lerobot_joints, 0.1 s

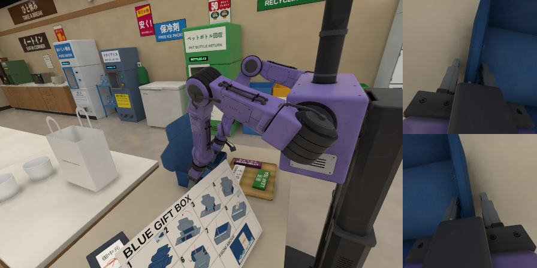R joints 117 -5 14 99 -98 -14 109, 527 -126 31, 34 3 -94, 7 -100 0, 41. L joints 116 -4 18 102 -99 -23 120, 510 122 30, 34 2 -94, 7 -100 0, 40. Torso joints 813. Base. Camera 59 687 637, 50 -75 -43, -85 -52 -9
{"right_j1.pos": 116.6, "right_j2.pos": -5.3, "right_j3.pos": 14.4, "right_j4.pos": 99.3, "right_j5.pos": -98.3, "right_j6.pos": -14.3, "right_j7.pos": 108.7, "right_grip.pos": 43, "left_j1.pos": 116.3, "left_j2.pos": -3.7, "left_j3.pos": 18.1, "left_j4.pos": 101.9, "left_j5.pos": -98.6, "left_j6.pos": -22.5, "left_j7.pos": 120.4, "left_grip.pos": 42, "t1.pos": 812.8, "forward.pos": 0.0, "left.pos": 0.0, "turn_left.pos": 0.0}

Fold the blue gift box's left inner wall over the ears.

{"right_j1.pos": 115.8, "right_j2.pos": -5.8, "right_j3.pos": 14.2, "right_j4.pos": 98.3, "right_j5.pos": -97.4, "right_j6.pos": -14.1, "right_j7.pos": 108.0, "right_grip.pos": 39, "left_j1.pos": 115.7, "left_j2.pos": -3.3, "left_j3.pos": 17.8, "left_j4.pos": 101.6, "left_j5.pos": -99.5, "left_j6.pos": -22.4, "left_j7.pos": 120.7, "left_grip.pos": 38, "t1.pos": 812.8, "forward.pos": -0.2, "left.pos": 0.0, "turn_left.pos": 0.0}
